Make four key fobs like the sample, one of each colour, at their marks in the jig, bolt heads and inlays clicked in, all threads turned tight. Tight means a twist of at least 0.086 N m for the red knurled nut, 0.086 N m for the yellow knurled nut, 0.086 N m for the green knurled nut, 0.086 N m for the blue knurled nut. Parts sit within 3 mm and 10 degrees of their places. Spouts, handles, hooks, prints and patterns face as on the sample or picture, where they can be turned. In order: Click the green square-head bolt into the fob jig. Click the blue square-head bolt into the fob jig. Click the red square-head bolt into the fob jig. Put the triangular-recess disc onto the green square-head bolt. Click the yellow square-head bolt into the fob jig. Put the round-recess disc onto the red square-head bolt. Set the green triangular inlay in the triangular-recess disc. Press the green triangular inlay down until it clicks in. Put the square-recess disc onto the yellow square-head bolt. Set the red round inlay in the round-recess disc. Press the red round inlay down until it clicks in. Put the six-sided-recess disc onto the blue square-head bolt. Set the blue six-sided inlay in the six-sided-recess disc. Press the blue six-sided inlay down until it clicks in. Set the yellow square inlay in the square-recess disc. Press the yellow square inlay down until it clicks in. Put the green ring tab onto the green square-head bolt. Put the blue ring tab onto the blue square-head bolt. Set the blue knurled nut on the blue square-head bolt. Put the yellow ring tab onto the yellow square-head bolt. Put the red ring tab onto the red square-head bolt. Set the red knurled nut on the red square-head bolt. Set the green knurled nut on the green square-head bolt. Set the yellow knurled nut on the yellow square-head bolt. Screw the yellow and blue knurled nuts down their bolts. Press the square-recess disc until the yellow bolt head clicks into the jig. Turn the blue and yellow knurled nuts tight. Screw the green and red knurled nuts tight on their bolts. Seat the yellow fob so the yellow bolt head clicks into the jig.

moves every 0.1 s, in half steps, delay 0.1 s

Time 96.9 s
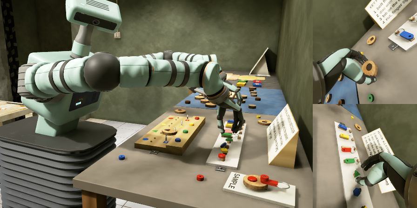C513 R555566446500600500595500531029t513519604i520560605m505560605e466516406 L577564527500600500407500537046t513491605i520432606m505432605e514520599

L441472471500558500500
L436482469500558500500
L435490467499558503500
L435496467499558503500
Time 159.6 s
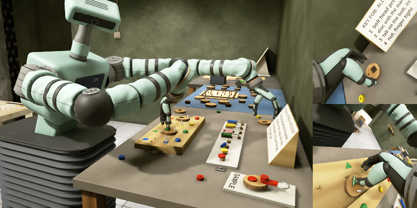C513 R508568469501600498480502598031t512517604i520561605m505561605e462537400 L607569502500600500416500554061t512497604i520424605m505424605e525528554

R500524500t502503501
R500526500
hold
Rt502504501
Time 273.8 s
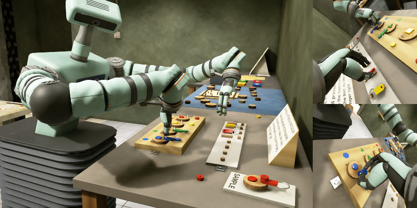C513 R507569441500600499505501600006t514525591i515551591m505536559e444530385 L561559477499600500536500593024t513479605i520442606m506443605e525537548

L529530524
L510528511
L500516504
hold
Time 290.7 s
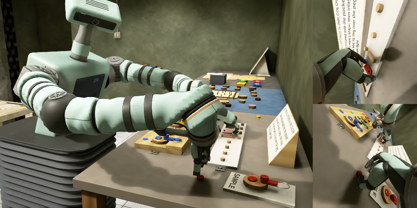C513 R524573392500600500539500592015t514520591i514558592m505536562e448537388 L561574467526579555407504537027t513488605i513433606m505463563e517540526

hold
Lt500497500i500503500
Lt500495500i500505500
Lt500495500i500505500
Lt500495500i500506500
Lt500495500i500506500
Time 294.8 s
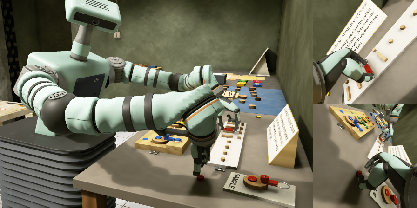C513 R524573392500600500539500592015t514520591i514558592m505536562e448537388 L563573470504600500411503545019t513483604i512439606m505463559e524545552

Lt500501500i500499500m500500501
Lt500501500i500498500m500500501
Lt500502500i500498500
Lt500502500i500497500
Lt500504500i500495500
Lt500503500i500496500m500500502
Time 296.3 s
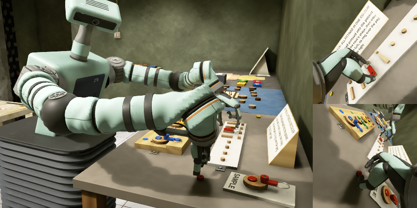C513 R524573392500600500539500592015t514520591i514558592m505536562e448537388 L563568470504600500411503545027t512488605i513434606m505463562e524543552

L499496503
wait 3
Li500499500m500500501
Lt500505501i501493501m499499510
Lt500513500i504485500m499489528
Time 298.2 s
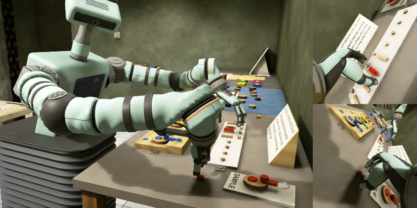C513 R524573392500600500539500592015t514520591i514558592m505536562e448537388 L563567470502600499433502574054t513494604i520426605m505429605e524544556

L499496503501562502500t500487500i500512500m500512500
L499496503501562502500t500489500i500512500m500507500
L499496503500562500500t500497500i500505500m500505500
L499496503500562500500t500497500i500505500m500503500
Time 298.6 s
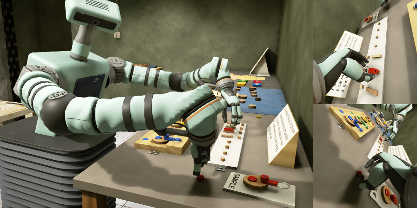C513 R524573392500600500539500592015t514520591i514558592m505536562e448537388 L563567470501600499468501595030t513482605i520439606m505439605e524545555

L498498501501562502500t500499500i500502500
L498498501502560499500t500497499i500503499m500502499
L498496501502554499500t500499500i500501500m500501500
L499496503502548499500t500497500i500502500m500502500
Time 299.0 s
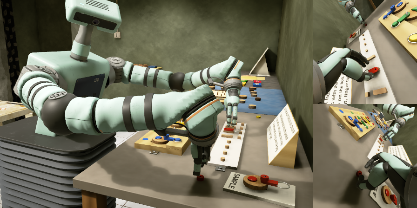C513 R525573392500600500539500592015t514520591i514558592m505536562e448537388 L563567470500600499513501599025t513480604i520442605m505442605e524544548

L497496504500536500500t500499500i500499500m500500501
L496496502500524500500
L497498504502512499500t500501500i500499500m500499500
hold
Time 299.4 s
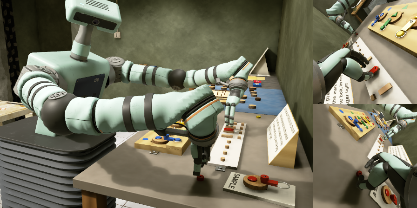C513 R525573392500600500539500592015t514520591i514558592m505536562e448537388 L563567470499600500537501593024t513479604i520442605m505442606e522539539

hold
L497496504500500500500
hold
hold
L495504503
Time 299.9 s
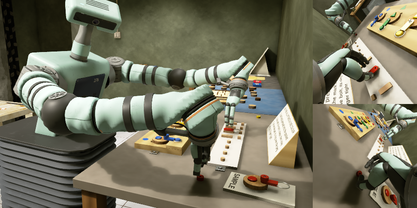C513 R524573392500600500539500592015t514520591i514558592m505536562e448537388 L564567470499600500538500592025t513479604i520442605m505442605e522538538

L495510503499500498500
L495518504
L495520504
L496516502
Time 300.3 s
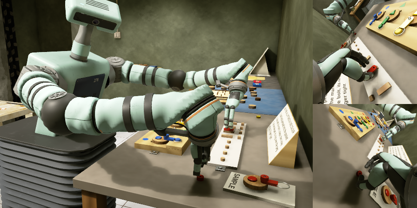C513 R524573392500600500539500592015t514520591i514558592m505536562e448537388 L563570470500600500538500592025t513479604i520442605m505442605e522541539

L497512504
hold
hold
hold
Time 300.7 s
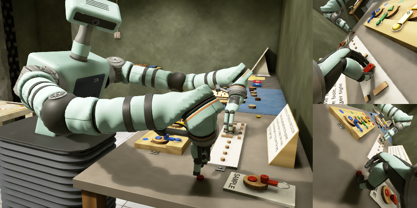C513 R525573392500600500539500592015t514520591i514558592m505536562e448537388 L563573470500600500538500592025t513479604i520442605m505442605e522542539

hold
hold
L495496503
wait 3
Lt500495500i500505500m500505500
hold
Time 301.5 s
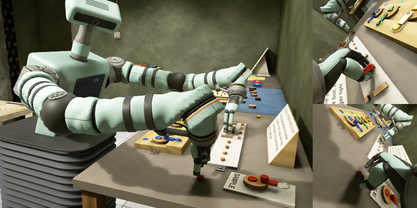C513 R524573392500600500539500592015t514520591i514558592m505536562e448537388 L563573470500600500538500592025t513479604i520442605m505442605e522542539

Lt500495500i500505500m500505500
Lt500496500i500505500m500505500
Lt500496500i500505500m500505500
Lt500498500i500505500m500506500
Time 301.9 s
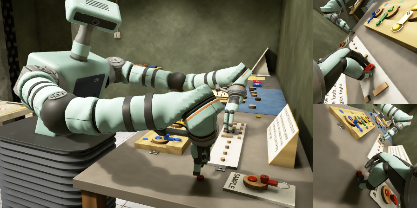C513 R524573392500600500539500592015t514520591i514558592m505536562e448537388 L563573470500600500538500592014t513474604i520448605m505448606e522542539

Lt500497499i500501499m500501499
Lt501492498i499502499m500502498
Lt501490497m500502498
Li499504499m500504498
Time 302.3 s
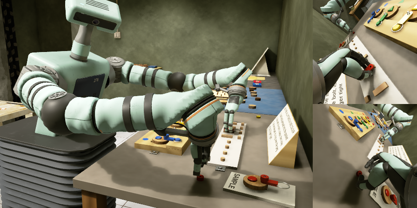C513 R524573392500600500539500592015t514520591i514558592m505536562e448537388 L563573470500600500538500592012t513474605i520449605m505449605e522542539

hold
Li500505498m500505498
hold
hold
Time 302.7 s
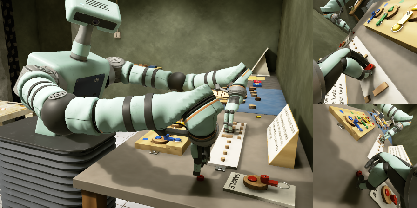C513 R524573392500600500539500592015t514520591i514558592m505536562e448537388 L563573470500600500538500592011t513473604i520449605m506449605e522542539

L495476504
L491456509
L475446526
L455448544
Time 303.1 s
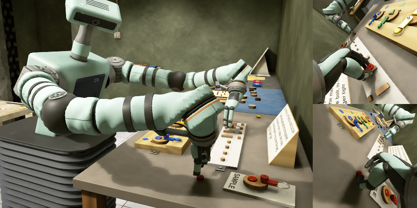C513 R525573392500600500539500592015t514520591i514558592m505536562e448537388 L563568470500600500538500592011t513473604i520450605m506449605e522541540

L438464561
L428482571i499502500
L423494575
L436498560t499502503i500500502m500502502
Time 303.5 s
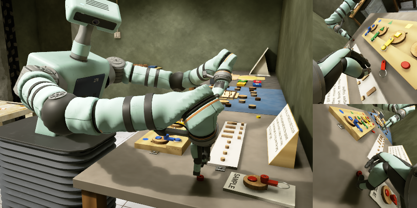C513 R524573392500600500539500592015t514520591i514558592m505536562e448537388 L550561482501600500538500593000t514466602i520453604m505454603e524545559

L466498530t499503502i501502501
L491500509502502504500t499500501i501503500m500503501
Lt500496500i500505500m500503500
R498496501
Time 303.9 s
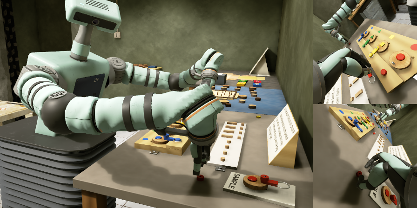C513 R524573392500600500539500592015t514520591i514558592m505536562e448537388 L542561490500600500538500592000t513467604i520455605m505456605e523547569

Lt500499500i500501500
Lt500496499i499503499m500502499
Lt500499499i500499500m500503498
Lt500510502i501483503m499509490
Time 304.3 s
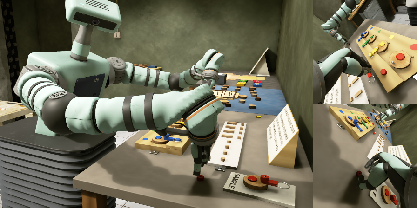C513 R525573392500600500539500592015t514520591i514558592m505536562e448536388 L542561490500600500539500592000t513466605i520459605m505457605e523547569

Lt500524503i499467503m498512476
Lt498539499i496461500m500506465
Lt501532497i495470497m501497469
Lt501522496i496482496
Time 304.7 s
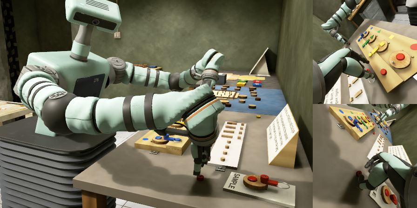C513 R525573392500600500539500592015t514520591i514558592m505536562e448536388 L542561490500600500539500592025t512487608i519431609m504469581e523547569

Lt501511497i496488496
Lm500499498
Lt500503499
hold
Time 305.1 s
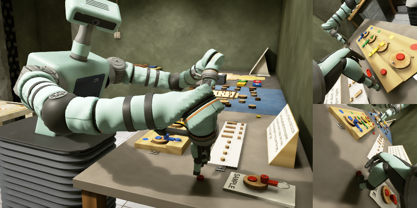C513 R525573392500600500539500592015t514520591i514558592m505536562e448536388 L542561490500600500539500592057t513509603i513415605m505463563e523547569

hold
hold
L501482493t500491500i500504499
L505472478t500490498
L513486454i500505499
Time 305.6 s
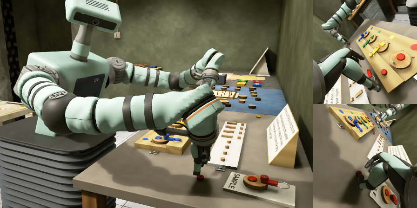C513 R525573392500600500539500592015t514520591i514558592m505536562e448536388 L543560489500600500539500592057t513508603i513415605m505463563e524546568

R496498502 L520510439t500495500i500502501
L514538451499498498500t500493500i500507501m500500498
L507558472t500498500i500501500m500500499
L502554490t500496499i500504500m500500499
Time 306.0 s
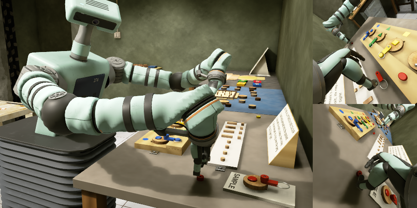C513 R525573392500600500539500592015t514520591i514558592m505536562e448537388 L546564477500600501538500592041t513497603i513423606m505463562e524548556

L500538500t500495499i500505500m500500497
L498518501
hold
Lm500500497
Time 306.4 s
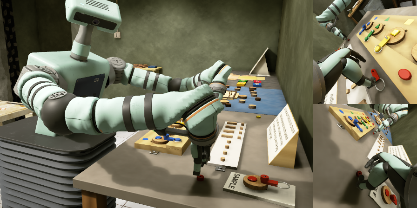C513 R524573392500600500539500592015t514520591i514558592m505536562e448537388 L547572477500600500538500593034t513492602i513428605m505463559e523551556

hold
Lm500500497
Lm500500498
L499498503m500500498
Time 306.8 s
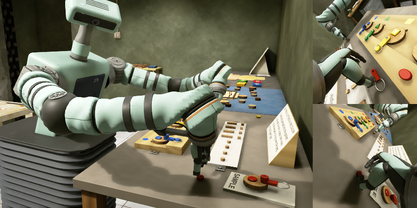C513 R524573392500600500539500592015t514520591i514558592m505536562e448537388 L547572477500600500538500593033t513491601i513429605m505463555e523551556

Lm500500498
Lm500499498
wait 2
Le502494499
Le506476508
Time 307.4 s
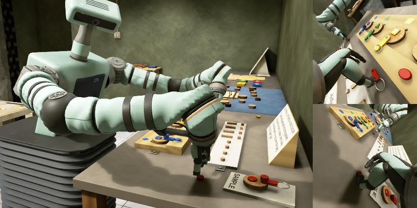C513 R524573392500600500539500592015t514520591i514558592m505536562e448537388 L547572477500600500538500593033t513491601i513429605m505462553e523551557

Le509462514
Le509458514
L499496503e506464508
Le503480501
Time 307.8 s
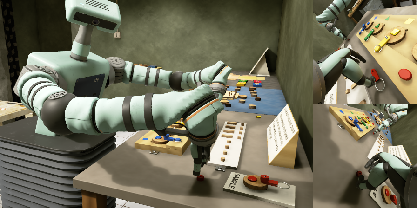C513 R524573392500600500539500592015t514520591i514558592m505536562e448537388 L547572477500600500538500593033t513491601i513429605m505462553e525544560

hold
hold
hold
L501500506495498503500
L502504513488498503500
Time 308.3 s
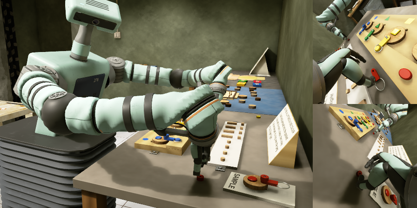C513 R524573392500600500539500592015t514520591i514558592m505536562e448536388 L547572477500600500538500593033t513491601i513429605m505462553e525542561

L503510514487500504500
L502514513487500506500
L502512508
L500508504
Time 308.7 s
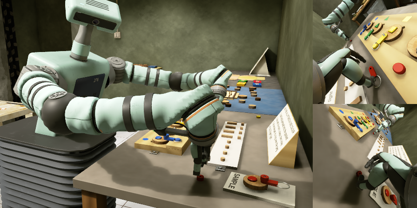C513 R524573392500600500539500592015t514520591i514558592m505536562e448537388 L548574479496600491537509592033t513491601i513429605m505462553e524546565

L500504500
L503500496
L506498495
L510498493
